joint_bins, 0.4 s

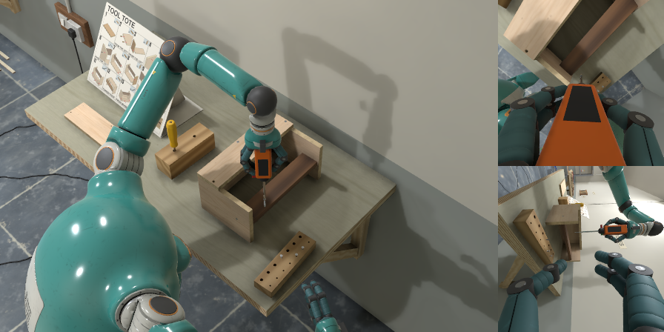R joints 84 88 -90 98 18 68 53, 450 -195 155, -3 100 2, -1 -2 100, 41, tips 0 -30 145, 12 28 147, -12 28 147. L joints 149 65 -96 103 -53 90 47, 432 119 293, 0 -2 -100, 95 -30 0, 35, tips 0 26 145, 12 -26 146, -12 -26 146. Torso joints 416. Base. Camera 104 -963 1605, 17 63 -76, 96 -29 -3

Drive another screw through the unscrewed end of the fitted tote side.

128 128 128 128 128 128 128 83 128 128 128 128 128 128 128 128 128 144 176 154 159 148 167 49 40 128 128 128 128 128 128 128 128 128 128 128 128 128
